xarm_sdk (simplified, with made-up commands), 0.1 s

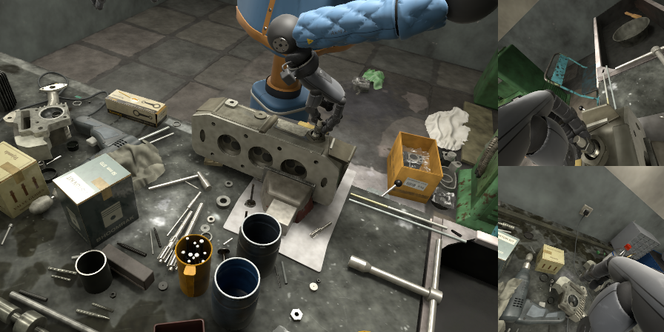R 523 79 367, 0 0 -100, 100 0 0, 96, tips 17 -13 122, 29 106 124, 6 107 125, -18 107 121. L 214 421 181, -1 0 -100, 86 -51 -1, 0, tips 8 -47 118, 24 -57 124, 6 -56 125, -14 -43 56. Camera 713 892 647, -42 -61 -68, -87 49 9
right.set_servo_cartesian([523.0, 78.6, 366.8, -179.9, 0.1, 89.9])
right.set_gripper_position(850)
right.move_thumb(16.8, -12.7, 121.9)
right.move_index(29.1, 105.9, 123.5)
right.move_middle(5.6, 107.0, 124.6)
right.move_ring(-18.0, 106.8, 121.1)
left.set_servo_cartesian([214.0, 420.7, 180.8, -179.4, 0.2, 59.6])
left.set_gripper_position(0)
left.move_thumb(7.9, -47.3, 118.1)
left.move_index(24.4, -57.3, 124.0)
left.move_middle(5.6, -55.8, 124.5)
left.move_ring(-13.6, -43.2, 56.1)

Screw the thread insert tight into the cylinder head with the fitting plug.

right.set_servo_cartesian([523.8, 78.7, 366.5, -179.9, 0.1, 89.9])
left.set_servo_cartesian([221.0, 421.3, 181.3, -180.0, 0.0, 60.0])
left.move_thumb(18.9, -69.4, 107.1)
left.move_index(22.4, -39.3, 116.1)
left.move_middle(5.6, -37.0, 114.2)
left.move_ring(-13.4, -43.3, 56.1)
